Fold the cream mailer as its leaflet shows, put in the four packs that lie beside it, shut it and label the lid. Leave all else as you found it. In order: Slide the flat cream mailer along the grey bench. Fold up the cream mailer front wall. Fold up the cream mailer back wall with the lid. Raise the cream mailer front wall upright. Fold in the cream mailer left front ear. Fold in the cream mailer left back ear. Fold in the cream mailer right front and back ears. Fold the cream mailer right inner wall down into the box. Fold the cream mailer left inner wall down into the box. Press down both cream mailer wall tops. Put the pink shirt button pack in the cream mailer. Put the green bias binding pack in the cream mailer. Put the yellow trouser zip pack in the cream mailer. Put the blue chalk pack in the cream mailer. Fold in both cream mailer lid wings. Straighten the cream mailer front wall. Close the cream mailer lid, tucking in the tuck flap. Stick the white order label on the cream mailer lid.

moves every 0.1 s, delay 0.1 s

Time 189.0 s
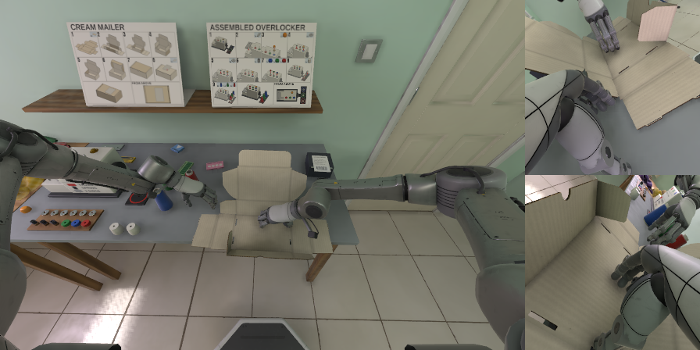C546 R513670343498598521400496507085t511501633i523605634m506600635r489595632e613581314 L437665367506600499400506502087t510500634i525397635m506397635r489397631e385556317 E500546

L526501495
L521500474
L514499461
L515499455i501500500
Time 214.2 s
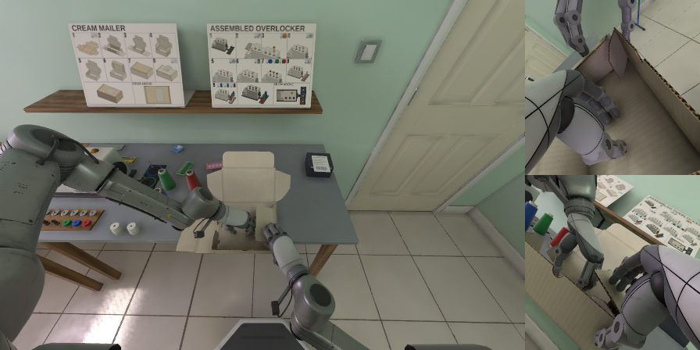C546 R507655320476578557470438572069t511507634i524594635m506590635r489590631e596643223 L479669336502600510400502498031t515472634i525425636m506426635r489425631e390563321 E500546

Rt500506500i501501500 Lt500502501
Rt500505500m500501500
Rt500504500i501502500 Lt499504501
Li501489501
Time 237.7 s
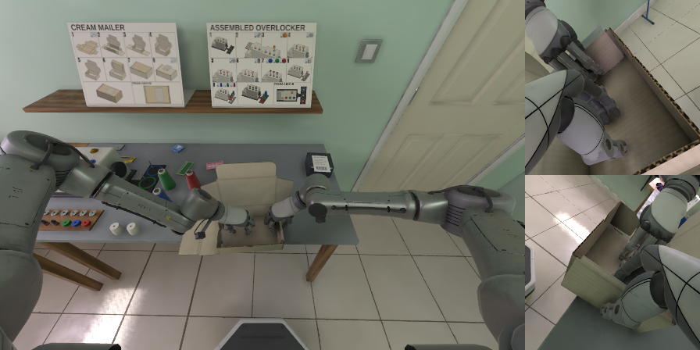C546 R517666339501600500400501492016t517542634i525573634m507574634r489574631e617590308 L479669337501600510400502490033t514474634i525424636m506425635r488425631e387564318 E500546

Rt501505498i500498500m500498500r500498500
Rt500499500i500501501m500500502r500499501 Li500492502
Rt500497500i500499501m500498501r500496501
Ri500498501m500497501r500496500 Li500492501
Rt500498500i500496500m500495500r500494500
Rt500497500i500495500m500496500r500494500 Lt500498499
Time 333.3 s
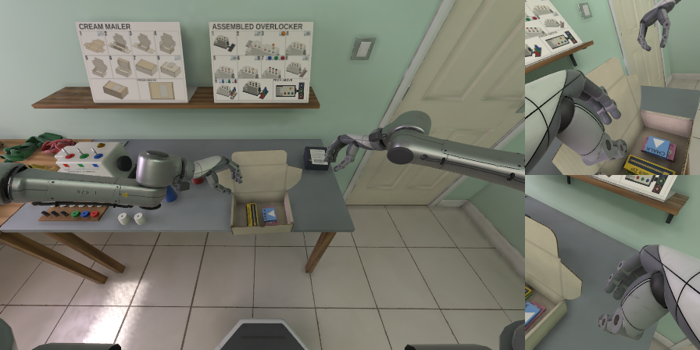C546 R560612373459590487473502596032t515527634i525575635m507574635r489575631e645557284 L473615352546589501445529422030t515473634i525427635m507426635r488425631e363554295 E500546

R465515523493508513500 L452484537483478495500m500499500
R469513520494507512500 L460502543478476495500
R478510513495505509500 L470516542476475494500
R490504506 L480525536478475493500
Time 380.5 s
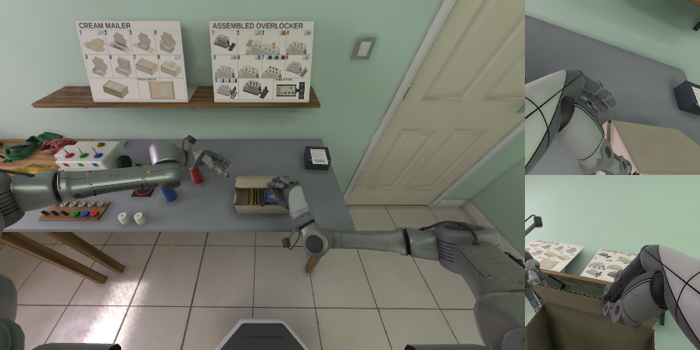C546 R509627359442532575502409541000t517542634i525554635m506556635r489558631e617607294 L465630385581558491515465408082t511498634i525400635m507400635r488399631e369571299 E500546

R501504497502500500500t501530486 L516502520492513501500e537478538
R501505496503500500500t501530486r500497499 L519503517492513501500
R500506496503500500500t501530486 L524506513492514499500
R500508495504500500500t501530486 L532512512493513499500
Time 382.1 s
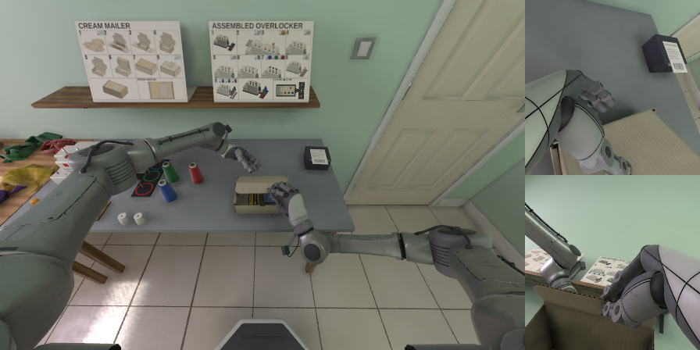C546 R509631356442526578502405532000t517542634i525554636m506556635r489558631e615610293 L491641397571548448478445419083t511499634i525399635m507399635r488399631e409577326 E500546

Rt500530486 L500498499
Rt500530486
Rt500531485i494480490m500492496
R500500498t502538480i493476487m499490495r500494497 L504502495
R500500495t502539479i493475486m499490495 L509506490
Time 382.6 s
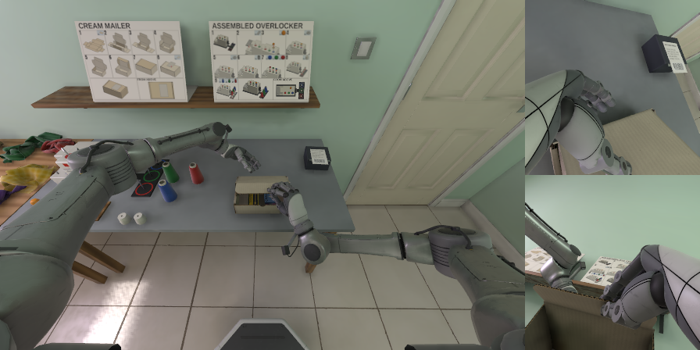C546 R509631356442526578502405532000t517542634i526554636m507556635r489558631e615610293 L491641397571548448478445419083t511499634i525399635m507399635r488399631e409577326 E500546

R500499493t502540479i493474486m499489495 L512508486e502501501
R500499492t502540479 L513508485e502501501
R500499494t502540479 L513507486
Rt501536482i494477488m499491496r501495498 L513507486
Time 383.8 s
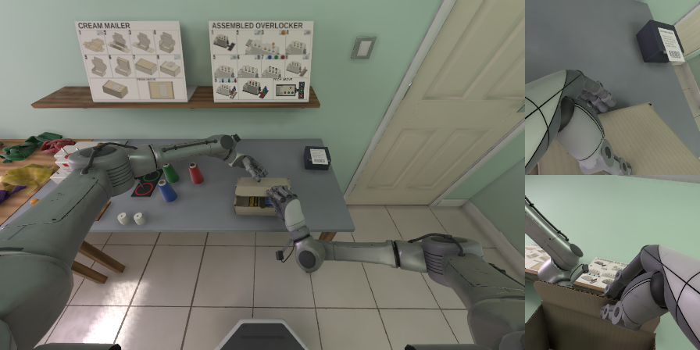C546 R507632353453523585503404527003t517539634i525557636m507558635r488559631e610618289 L499647389571548448478445419084t510500634i525399635m507399635r489398631e408577326 E500546

R479501497511528493500t499496500i500508500 Lr500502501
R480501498511527494500t500502500i500499500m500499500r500500501
R486500498508519496500t501506500i500494500m500495500r500496500 L500500499500500500500
R494498499504509498500t501506500i500494500 Lt500498500
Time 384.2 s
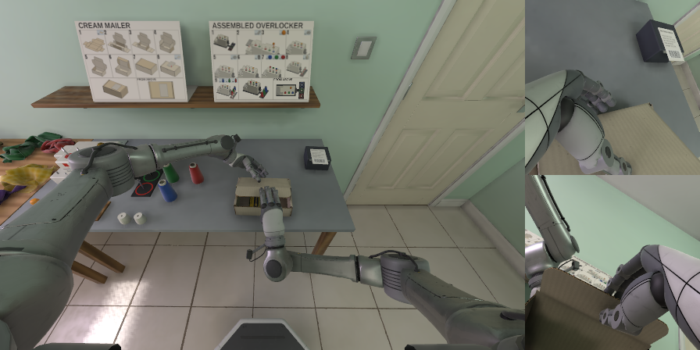C546 R501632353491510599501401510015t516534634i525565636m507565635r488566631e588633285 L499647389571548448478445419084t510499634i525399635m507399635r489399632e409577326 E500546

Rt501506500i500494500m500495500r500495500
Rt500501500i500494500m500495500r500496500 L501499498
Rt500502500i500497500m500499500r500495500 Lr499500500
Rt501512496i499494497m499498498r500494500
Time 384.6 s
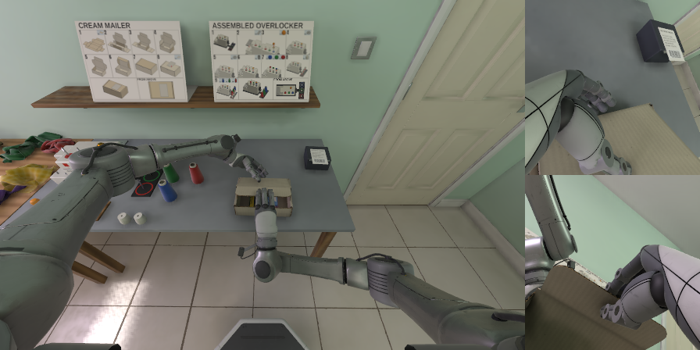C546 R499632353499506600500400506002t517539635i525557636m507557636r488559631e583635284 L499647389571548448478445420083t510499634i525399635m507399635r489399632e409578326 E500546

Rt503528488i497486493m499494496
Rt505540478i496479488m499490494r500494497
R500499499t505538479i496480489r501492496 Lr500500499
Rt505537480i496479489m500490495r501491496
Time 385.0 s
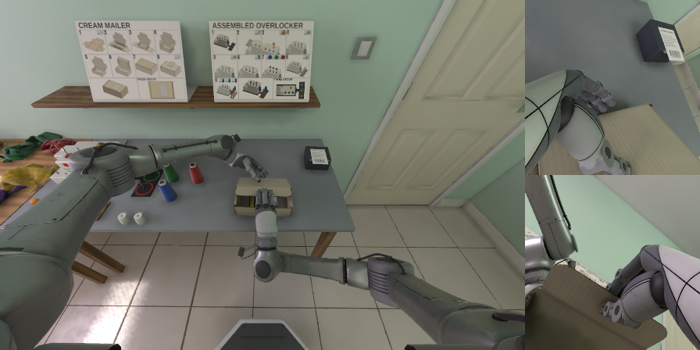C546 R500632353499507600500400507000t517543633i524556635m506557634r488557632e583635284 L499647389571547448478445420083t510499634i525399635m507399635r488399632e409578326 E500546

Rt504537480r501492496
R500498498t504537480
Rt504537480r500492496
Rt504537480
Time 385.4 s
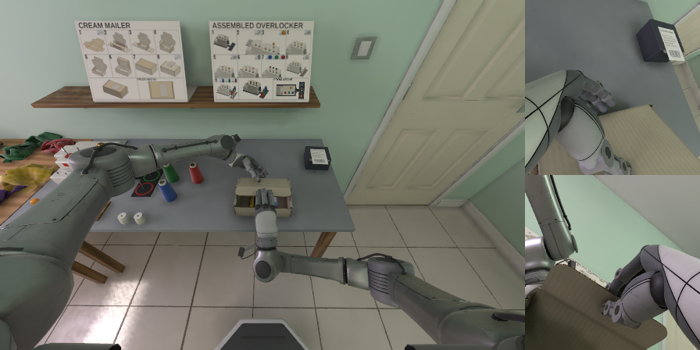C546 R499632353499507600499400507000t517543633i525556635m508557634r489557632e584635284 L499647389571547448478445420083t510499634i525399635m507399635r488399631e409578326 E500546

Rt504537480
Rt504537480
R501501499501501500500t504537480 L501499498
R500505499506503500500t504537480 L504499495501503500500
R499509501511505500500t504536480 L506500494502505500500
R499512504514504500500t504536480 L505501495
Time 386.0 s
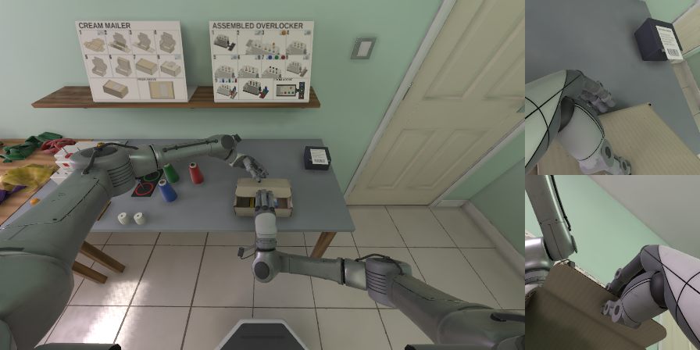C546 R499633352502499600499400499000t517543633i525556635m508557634r489557632e580636285 L500646388569548446475445420081t511497634i525399635m507399635r488398631e410578327 E500546

R500515508515501500500t504536481 Lr500500501
R501517510514500500500t504536481m498489495r500491496 Lr500502501
R502517512512500500500t504535481 L502502496t499503500
R501515514508501500500t504535481 Lt499505500r500506501
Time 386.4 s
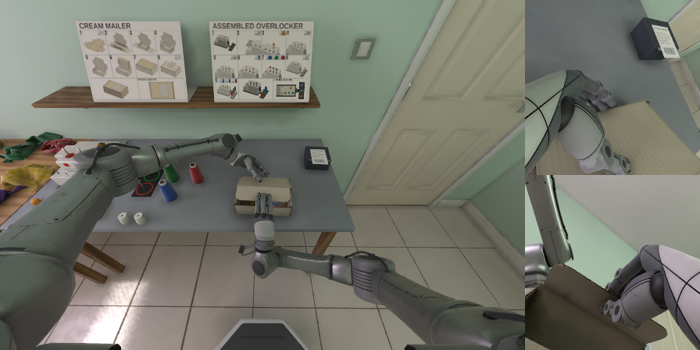C546 R499639354503478598499402478000t517544633i525556635m507557634r489557631e571636287 L500646389569548446475446420080t511495634i525399635m507397635r489393630e410578327 E500546

R501513514505501500500t505537479m499490495r500494497 Lm499503500r500508501
R502511515t505537479 Lt499506500r500510502
R502508514t505538479 Lt499507499m499505500r500511502
R502504512t505538479 Lt499508499m499505501r500512502
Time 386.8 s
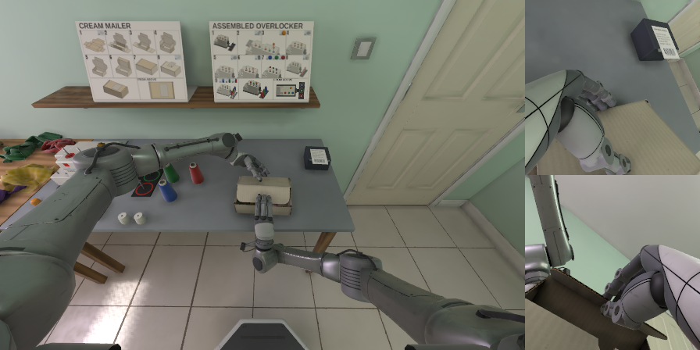C546 R499643357503472596498404472000t517542634i525556635m506557634r488556631e566636288 L500646389569548446475446420080t511494635i525399635m507395635r489392631e411578327 E500546

R502502510t505538479r500495498 Lt499510499m498507501r500514502
Rt505538479 Lt498510499m498508501r499516501
Rt505538479 Lt498511498m498508500r499517501
R502502509t503526488i497486493m500492497r500497499 Lm499505500r500512502
R502503510497502500500t501506498i499496499m500498499r500499500 Lt499499500i500503500m500502500r500505501
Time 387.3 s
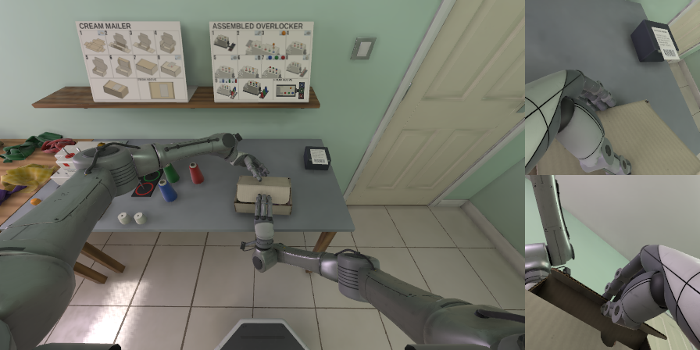C546 R499644357503471596499404471000t517542634i525556635m506558634r488556631e564636288 L500646390569549447475447419083t511497634i525399635m507396635r488393631e411578327 E500546

R501504511496503501500t500499500i501500500m499500500r500501500 Lt500492501i500506501r500504501
R501504510495502501500i500501500m499500500 Lt500490501m500503501r500503501
R502504509492501501500t500502499i500501500m500501500r500501500 Lt500493500m499504500r500504501
R502505508489500500500i500501500r500502500 Lt500494500r500504501
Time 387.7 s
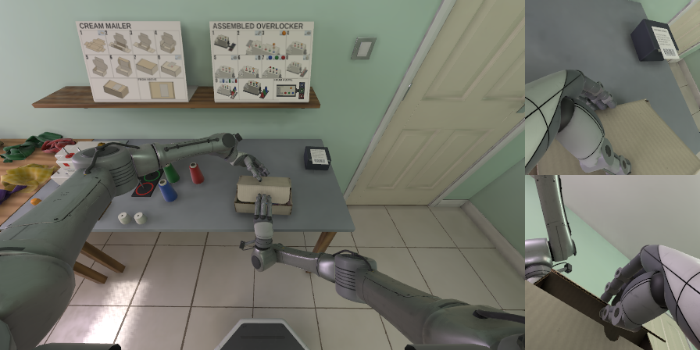C546 R499645359506473596499404473007t516536635i525557635m505560634r488557631e562637288 L501645389569549446475447419081t511496634i525404636m507394635r489390630e411578327 E500546

R502506507487500500500t501503498i500503500m501502500r500504500 Lt500495500r500504501
R502507506485500501500t500501498i500508499m501506500r501506499 Lt500497500i500499499r499504501
R502508506486500501500t500497498i500511499m501510500r501513499 Lt499499500i500498499m499505501
R502505505491500501500t499493499i499514499m500513501r501518499 Lt499501500r499504501
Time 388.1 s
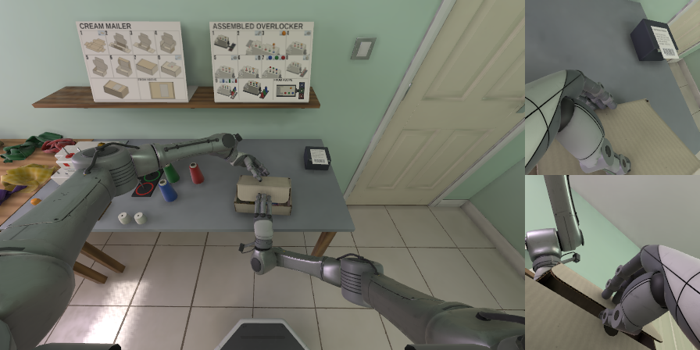C546 R499648360506488599499401488018t516533635i525565635m506567634r488562631e567638285 L501646389569549446475447419079t511494634i525405636m508393635r490388630e410578327 E500546

Rt499491499i499512499m500512501r500513500 Li500498500
R501501503498500500500t498489500i499507500m500510502r500505501 Lt499501500i500498500
Rt498487501i500499501m500506502r500499501 Lm499503500
Rt499496502i500501501m500503501r500499501 Lt500502500
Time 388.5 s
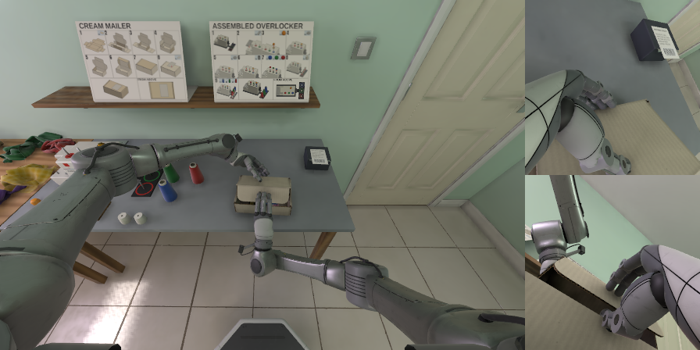C546 R499649360506496600500400496033t516532632i524580634m507583634r489578631e569638284 L500646389569549447475447419081t511495634i525402636m508394635r490389630e410578327 E500546

Rt500503501i500498500m500498500r500499500
R501500504496501500500t500504500m500496499 Li500499500
R500496502484502501500t500503500
R500492499473502502500t500502500e521503488
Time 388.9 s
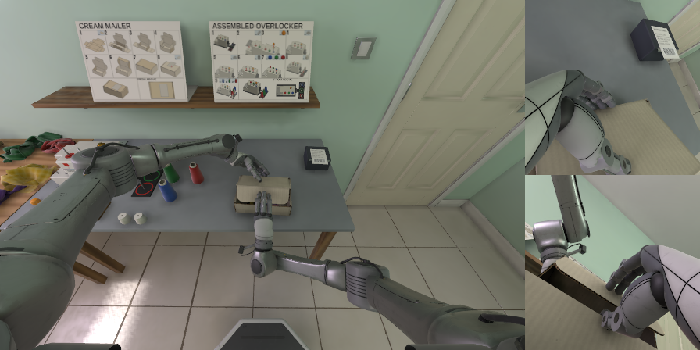C546 R500649360506498600499400498032t516533633i524580635m507583635r489577631e570638283 L501646389569549447475447419082t511496634i525402635m508394634r490389630e410578327 E500546

R500492499469501503500t500503499r500499500e521503486
R501494502469500503500t500506498i500498500m500497500e514504487
R502496505472500502500t500508498i500497500m500496500e508504489 Lm498505501r499504502
R502497506476500501500t501511497i500496500r500499500e503503493 Lt499500500i500501500
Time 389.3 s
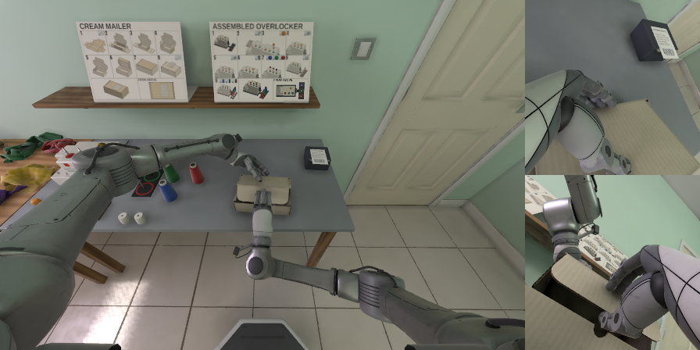C546 R499647358507541591503409541034t515531633i524579634m507582634r489576631e578641276 L501646389569549447475447419083t511496634i525401635m508391634r490386629e410578327 E500546

R501498504486500501500t499503499 Lt500502500i500498500m498508501r499512502
R501501502t498487502i501502501m500499501r500501500 Lt500502500m497509501r498513502
Rt498487503i501501502m500498502r500501500 Lm497510501r498515502
Rt498490502i501502502 Lm497511501r498517501
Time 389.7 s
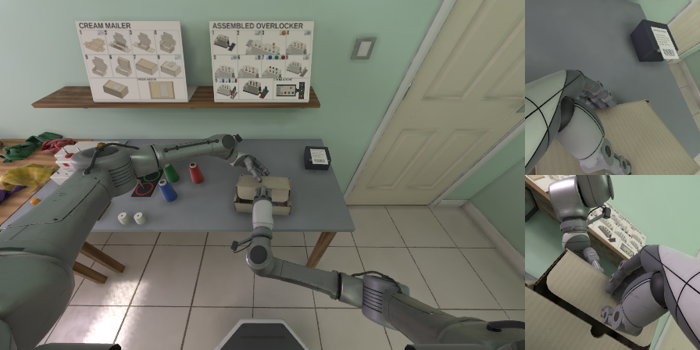C546 R499647358506555583504417555027t516532633i524574634m507577634r489576631e578641275 L501646389569549447475448418085t511498634i525400636m508394635r489389630e410578327 E500546

Rm500499502 Lm497511501r499518501
Rm500500502 Lm497511501r499519501
Ri501505502m500502502 Lm497510501r499518501
Lr500516500
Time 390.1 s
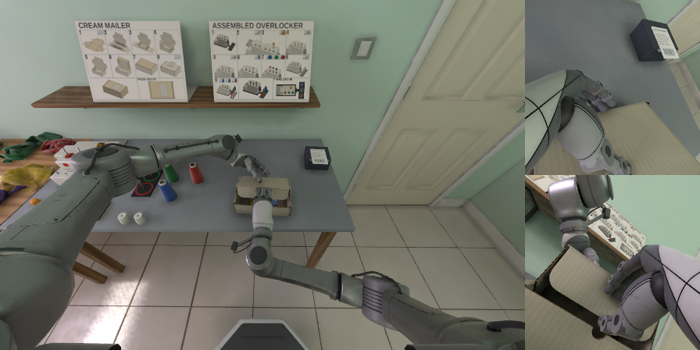C546 R499647358506555583504416555031t515526634i525573635m507573635r489577631e578641275 L501646389569549447475448419083t511499634i525399635m507399635r488395631e410578326 E500546

Ri501505501m500503501 Lr500516500
Ri501505501m500503501 Lm499507500r501516500
hold
Ri500505501m500504501 Lt500499500r501516501
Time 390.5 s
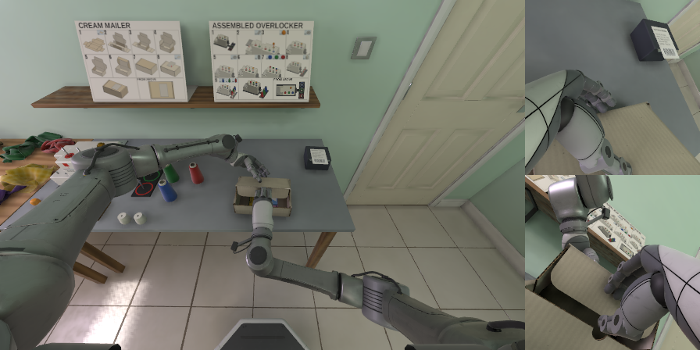C546 R499647358506555583504416555032t515526634i525574636m507574636r489577631e578641274 L501646389569549447475447419084t510500634i525399635m506400636r487397631e410578326 E500546

R501503501497500500500t500501500m500502500r500499500 L501502493502501501500
R500507496495500500500m500502500 L501503491508502501500m500506500r501516501
R500510493493500501500i501504500 L501505489512501501500t500498500m500505500
R500513493493500501500 L501506489513500501500m500504500
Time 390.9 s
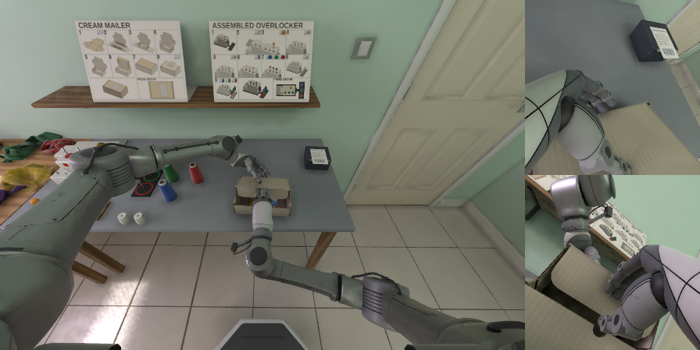C546 R499648357506557582504418557032t515527634i525575636m506574635r489576631e578642273 L501647388568552449475451416084t510500634i525399635m506401636r488399631e408578326 E500546

R500515494494500501500m500504501 L501507489513498501500i500499500m500502500r502513500
R500517496495500500500 L502509489512497501500m500501500e491489499
R500512494m500505501 L502508490509498501500m499500500r501511500e495491500
R500504487m500506501 L502507491506498500500t501496500m499499500e497498499
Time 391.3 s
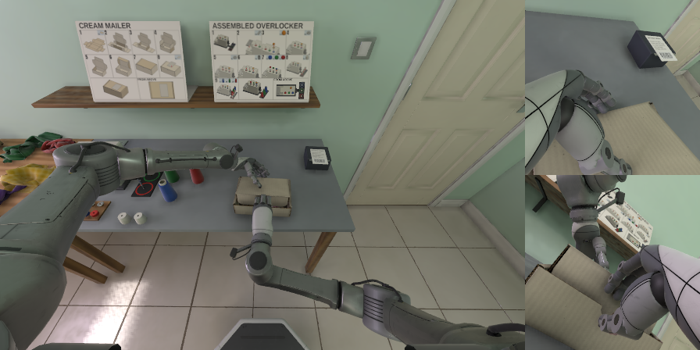C546 R499654354506563578504422562031t515527634i525575635m506572635r489576631e577643270 L501649387568562461477468408084t510501633i525399636m507402635r489400631e403574325 E500546

R500492483 L501507493504498500500m499499500r500510500e497506497
R500480486i500504501 L501507493504498500500m499498501r500507500e495513494
R500478497493500501500i499500500m500499500 L501506494505498500500m500497500r499502501e494519492
R502487515479500502500i499497500m500497500e491499510 L501506494506498500500t500498501r499499501
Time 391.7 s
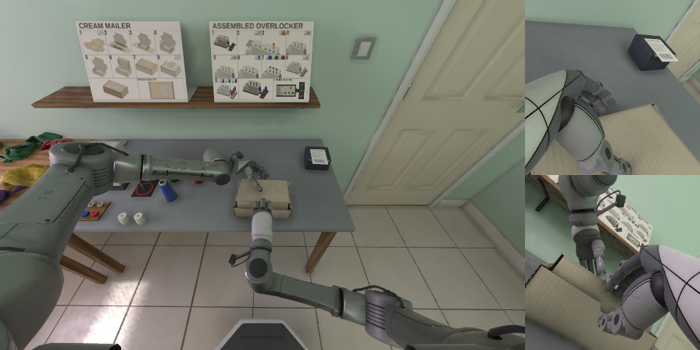C546 R498651348506564576504424564035t515527634i525579636m506578636r489576631e577644267 L501651385568566468480475405083t511499633i525399636m506400636r490408631e400576323 E500546

R502499522475500502500i500496499e488497513 L501506496505498500500r499497501
R501511517485499501500e493497509 L500505498504498500500r499496500
R501518508e499499502 L501504498503498499500r499494499
R502517503e501501499 L501504497503498499500t500499500r500494499
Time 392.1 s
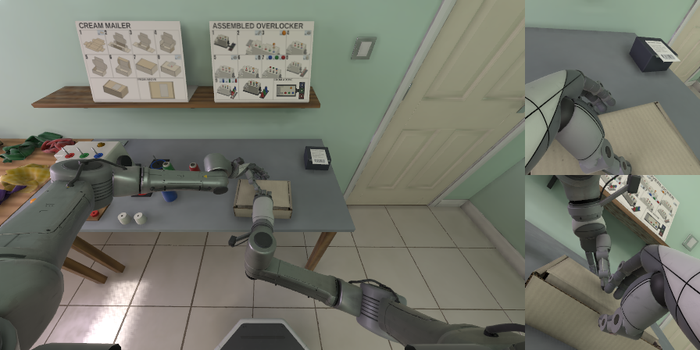C546 R499653354504582557505443582032t515527634i525574635m506575636r489576631e575644270 L501653384569568474482481404084t511499634i525399636m506399635r489404632e398585318 E500546

L501500499503499500500r500495499
R501493499 L499491502
R501478494m500499499 L494477505t500501500
R499463484e495499502 L485461506t500502500
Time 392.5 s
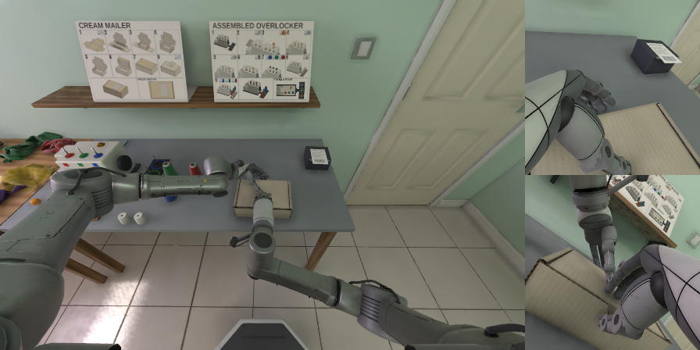C546 R499655355504582558505442581032t515527634i525574635m506575636r489576631e575644270 L501653384569569476483484403083t511498634i525399636m506399635r489398631e397586317 E500546

R499463480e494500502 L482460505
R499478487e495500502 L489475501
Re497500502 L497493499
hold
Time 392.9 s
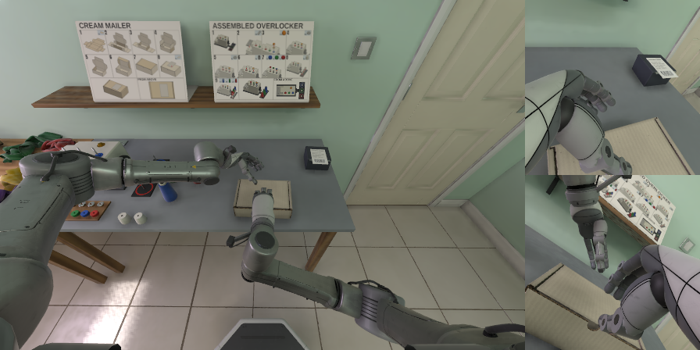C546 R499643349504582558505442581031t515527634i525574635m506574635r489576631e574644270 L495640387569569477483484403085t510499634i525399636m506399635r488398631e392575318 E500546

hold
R501499499
hold
hold
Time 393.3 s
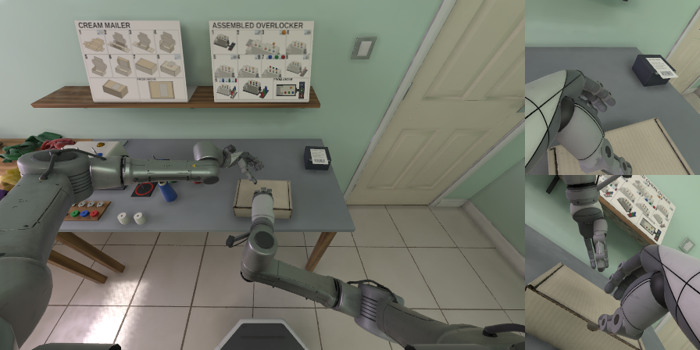C546 R498643349504582558505442581031t515527634i525574635m506574635r489576631e573644270 L495640387569568477483484403085t510500634i525399636m506399635r488398631e391574318 E500546

L501499498
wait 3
Rt499497501i499505502m500497499r500499500
Rt497486502i497517503m499484487r499488494
Rt495474501i494526501m499473466r499473477
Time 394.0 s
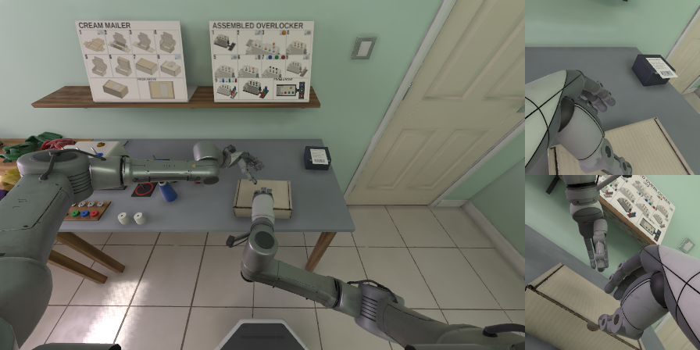C546 R499643349504582558505442581034t514525635i525578636m506572634r489575631e573644270 L495640386569568477483484403085t510500634i525399636m506399635r488398631e391574318 E500546

Rt495469498i493529498m500479459r500469454
Rt496476497i494521496m501491466r501482454
Ri497511497m501498482r501495466
Rm501498491r501500487
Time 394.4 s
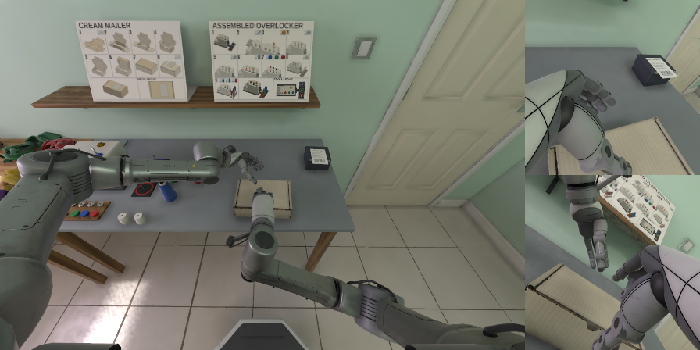C546 R499643349504582558505442581070t509492634i517609635m506548589r489543582e573644270 L495640386569568477483484403085t510500634i525399636m506399635r488398631e391574318 E500546

Rm500499494r500500494
R501499500499500499500t500503501i499501500m500501495 L500499499500501500500i500501500m500501500r500502500
R505497504498498494500t501507501i499498500r500501498 L498499498502505501500t501496500i500505500m500505500r500505500
R510495508496495487500t502510501i500494500 L494499497503509503500t501493500i500508500m500508500r500509500e508468512
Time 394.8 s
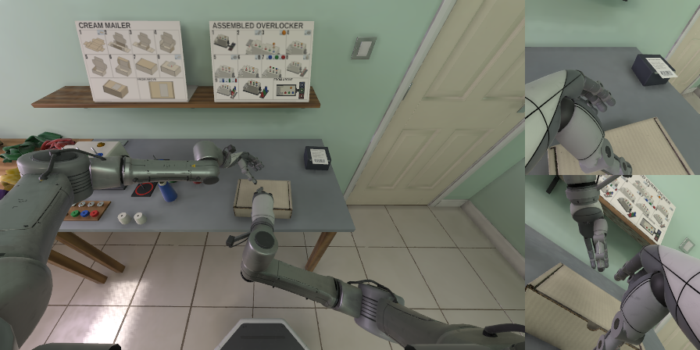C546 R499643350505582557504443582071t509491633i516609635m506547580r489543572e573643271 L495640386569568476482484403084t510499634i525399636m506399635r489399631e392572319 E500546

R514495511494494483500t502510500i500491500 L492498498504511504500t502490500i500510500m500510500r500510500e514453517
R515496512494494482500t501509500i500490500 L491498499505511505500t502490500i500510500m500511500r500511500e518449517
R516495513493492480500t502509500i500490500 L489498499506513506500t502490500i500511500m500511500r500511500e512469510
R520494516492489476500t502510500i500489500e518479532 L488497497507517507500t502490500i500511500m501511500r500511500
